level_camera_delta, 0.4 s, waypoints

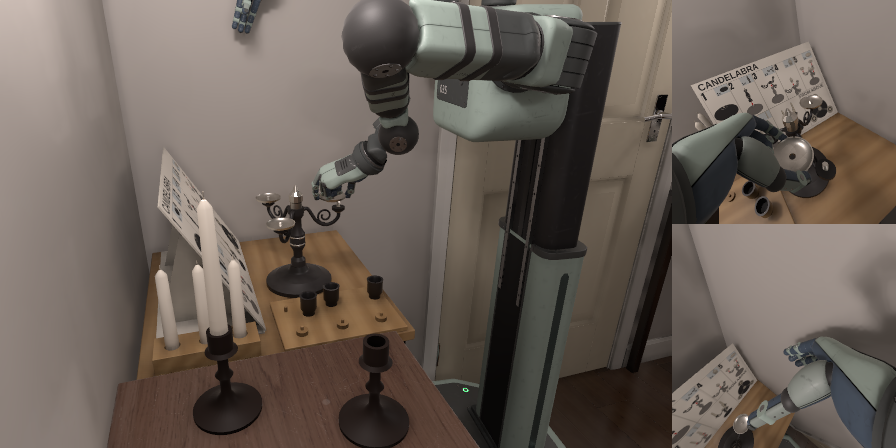R -196 -24 1072, -25 89 -39, -36 28 89, 81, tips 13 -10 103, 18 89 104, 3 90 105, -11 90 102. L -10 308 910, -12 83 54, 98 1 20, 34, tips 13 -7 104, 13 -69 105, 5 -38 52, -9 -36 47. Base. Camera 515, 0 38 93, 100 1 0

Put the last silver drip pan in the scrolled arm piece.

R500500499500500500500 L502504506500501500485t501489499i501511499m500500500r500500500 B500500500
